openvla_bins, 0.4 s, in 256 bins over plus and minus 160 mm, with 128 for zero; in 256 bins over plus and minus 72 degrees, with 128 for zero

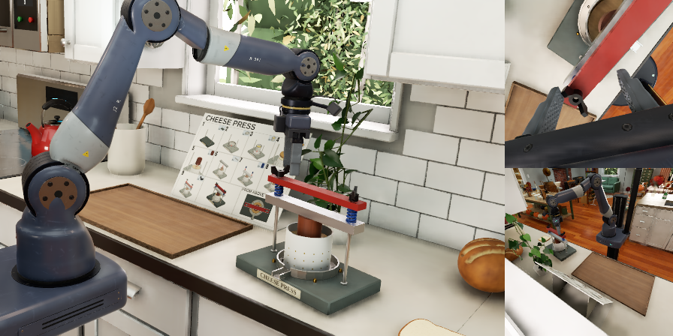R 87 -5 1236, -7 97 23, 12 24 -96, 70. Base. Camera 539, 7 -97 -24

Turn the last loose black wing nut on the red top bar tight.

122 135 101 128 128 128 161 128 128 128
